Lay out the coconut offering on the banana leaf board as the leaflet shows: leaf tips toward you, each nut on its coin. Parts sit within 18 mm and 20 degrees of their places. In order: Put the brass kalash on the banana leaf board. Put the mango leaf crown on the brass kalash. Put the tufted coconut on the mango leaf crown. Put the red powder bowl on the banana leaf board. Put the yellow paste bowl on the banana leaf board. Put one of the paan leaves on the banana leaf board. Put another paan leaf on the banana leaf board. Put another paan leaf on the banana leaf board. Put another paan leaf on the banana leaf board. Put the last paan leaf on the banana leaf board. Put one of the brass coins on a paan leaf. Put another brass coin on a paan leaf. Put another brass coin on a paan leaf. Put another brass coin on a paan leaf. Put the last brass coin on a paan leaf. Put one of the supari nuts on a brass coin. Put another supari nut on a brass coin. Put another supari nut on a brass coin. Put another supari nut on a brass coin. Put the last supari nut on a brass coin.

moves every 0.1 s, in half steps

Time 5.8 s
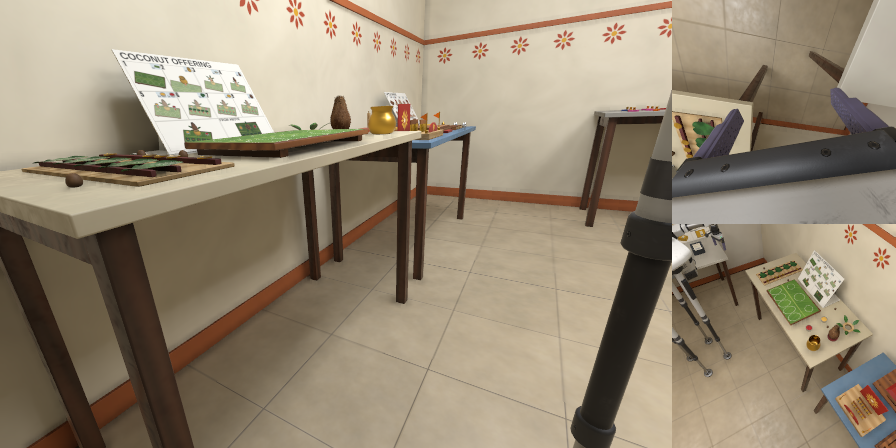C520 R449460290499600500485500401110e512418226

hold
R508502510
R518506527500502500500
R535512552500506500500
R547516574500510500500
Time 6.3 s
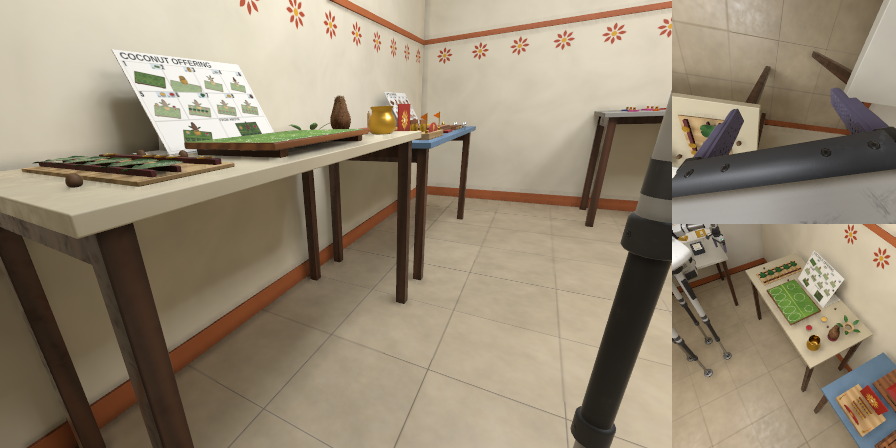C520 R454462297499600500483500401110e511418226

R556518588500510500500
R560520590500510500500
R560520593500510500500e463482533
R560520593500510500500e458478542
R560520593501510498500e441504545
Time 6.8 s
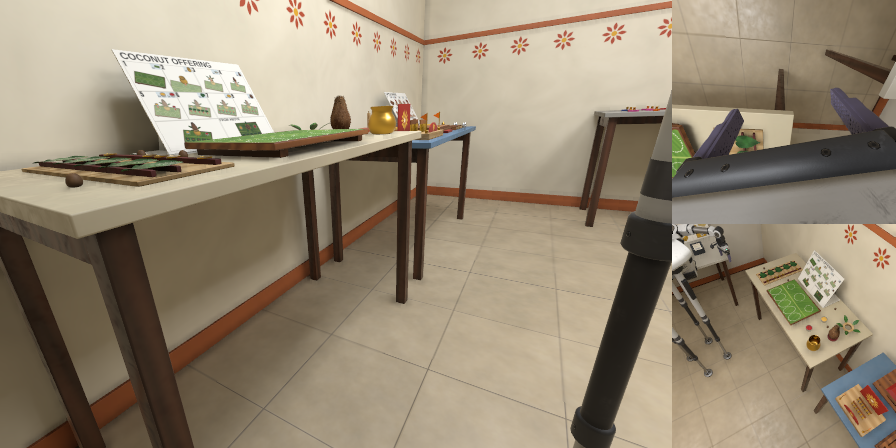C520 R470467321499600499474499403110e502414234

R560520593501510498500e430520552
R560522593501510498500
R560520593500510500500e435498572
R561520592500510500500e428514582
R560520593502510501500e431516593
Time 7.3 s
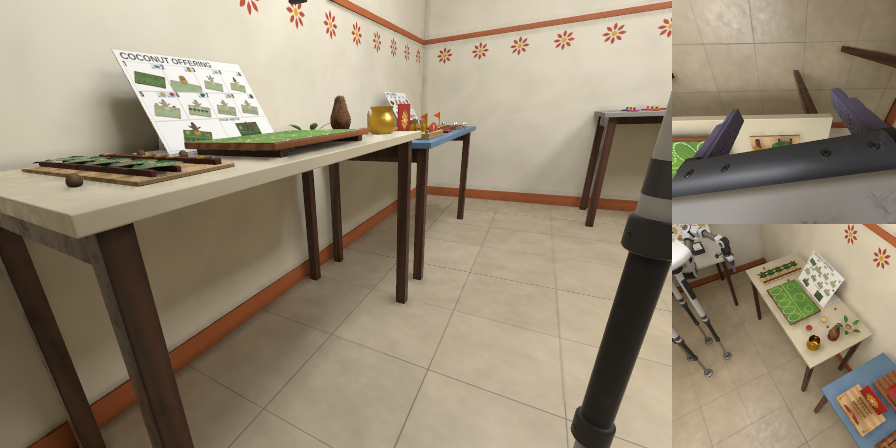C520 R485472344500600499466499406110e484417251

R560522593503510499500e443500599
R560520593501510498500e451494606
R561520592501510498500e448520614
R560520593500510500500e455520621
R560520593500510500500e468508623
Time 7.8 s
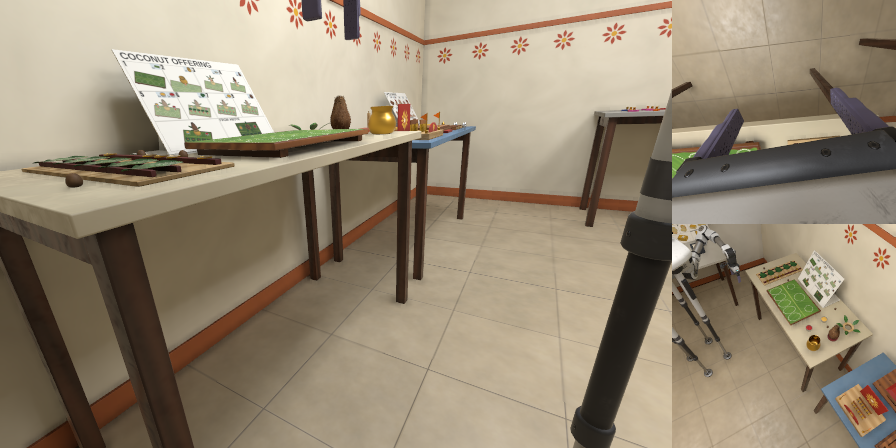C520 R501478368500600499458499409110e470419280

R561520592500510500500
R561520592503510499500
R560522593503510499500
R560520590501510498500
R556520585500508500500
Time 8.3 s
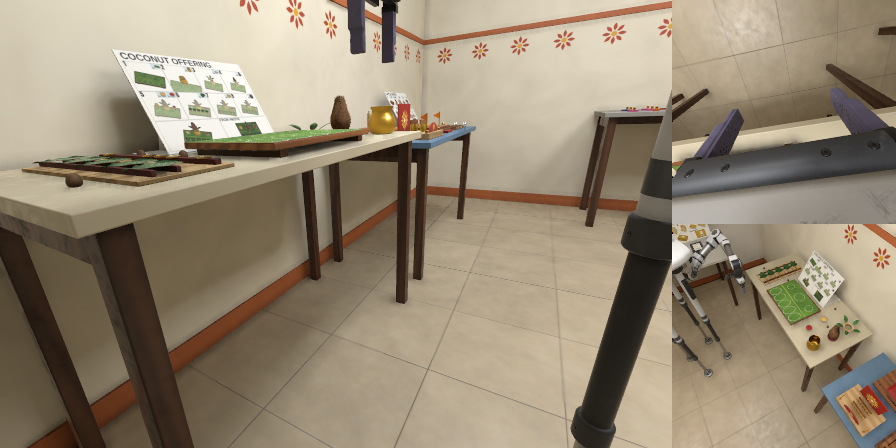C520 R516483391500600499450500413110e469419312

R549516571500508500500
R538512554
R521508533501504498500
R509504516
hold
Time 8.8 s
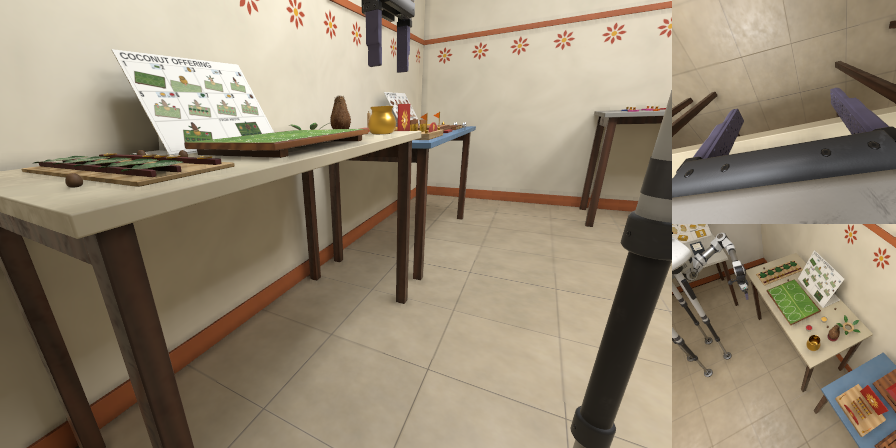C520 R523485402500600500447500415110e472420327

R500498500502500501500
hold
hold
B500497500
B500494500
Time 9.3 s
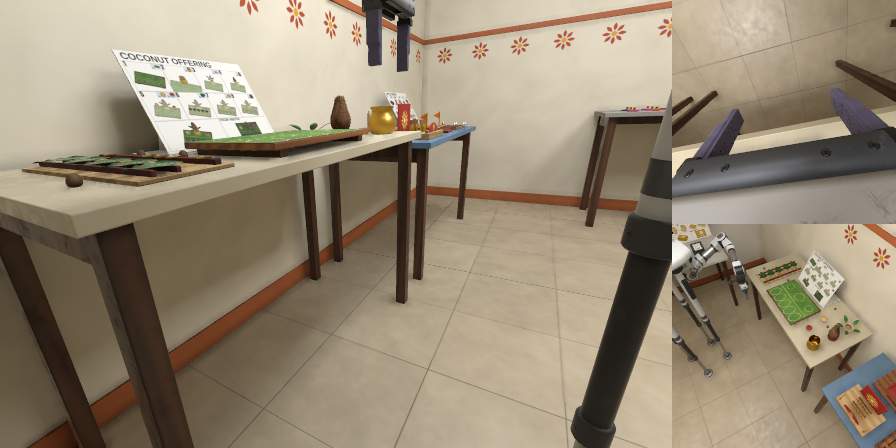C520 R523485402500600500447500415110e472420327

R500502500 B500491500
B501489500
B501486500
B501483500
B500480500
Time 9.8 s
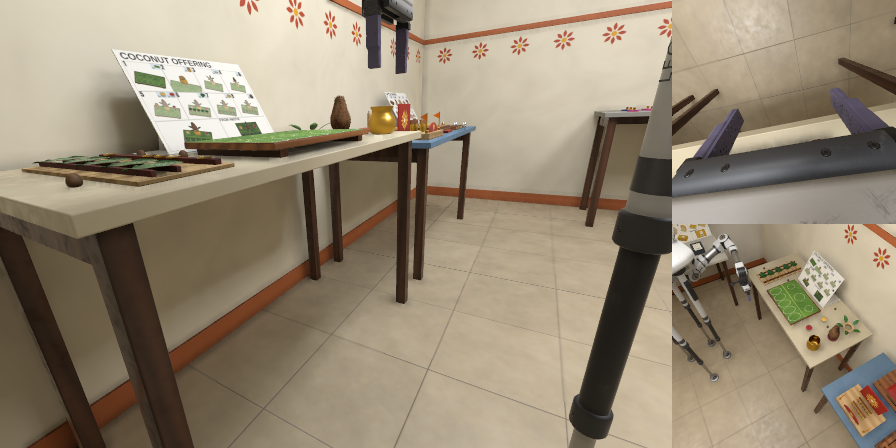C520 R524485409500600500447500415110e472420333

B501478500
B501475500
B501473500
B501470500
B501468500
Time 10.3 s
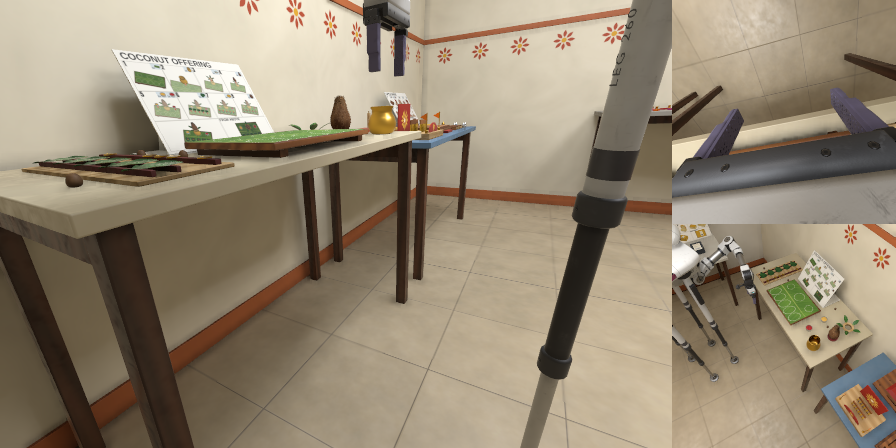C520 R526485422500600500447500415110e474420346

B501466500
B502464501
B502462501
B502460500
B501459500
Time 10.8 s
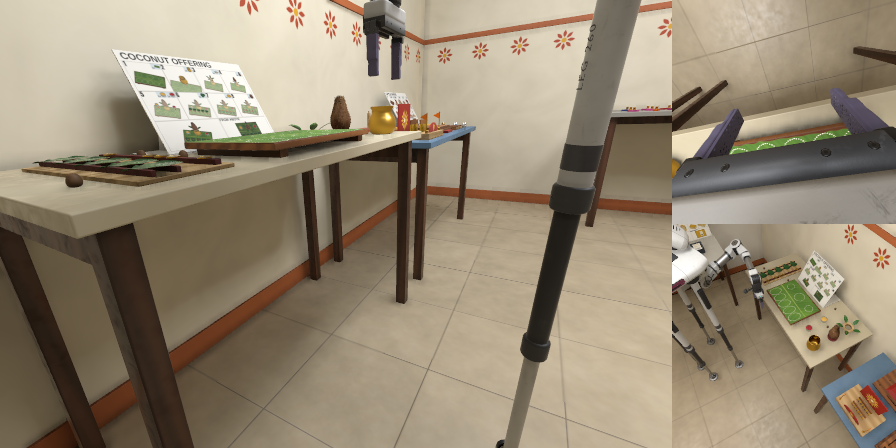C520 R528485441500600500447500415110e476420365

B501458500
B502456500
B502455500
B502453500
B502453500
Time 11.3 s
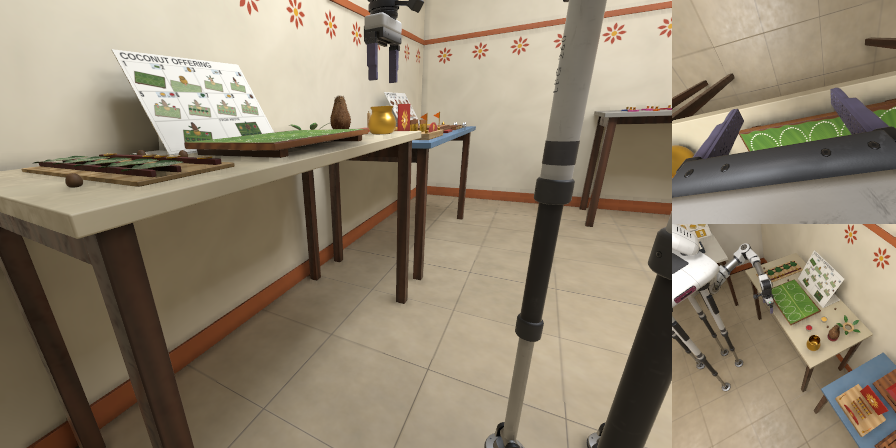C520 R530485464500600500447500415110e479420387

B502452500
B502452501
B502451501
B502451500
B501451500
